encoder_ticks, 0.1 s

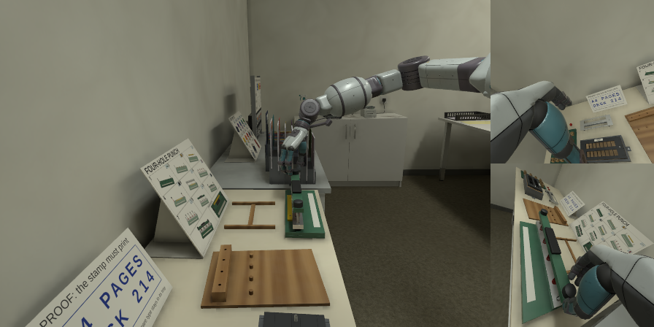R joints 62 95 -53 94 123 -44 -53, 589 -644 118, 2 -1 -100, 81 59 1, 40, tips 21 29 154, 32 92 155, 9 87 155. L joints 136 41 -71 99 76 -103 61, 726 148 589, 0 0 -100, -99 -12 0, 119, tips 22 14 152, 30 -130 154, 6 -130 154. Torso joints 449. Camera 868 540 479, -7 -96 -26, -100 8 -4
2754,3125,1442,3113,3448,1543,1441,40,21,29,154,32,92,155,9,87,155,3599,2510,1239,3180,2915,876,2738,119,22,14,152,30,-130,154,6,-130,154,449

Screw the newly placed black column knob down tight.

2755,3125,1442,3110,3462,1527,1419,25,21,28,153,34,84,154,9,87,155,3600,2513,1240,3183,2917,875,2739,119,22,14,152,30,-130,154,6,-130,154,449
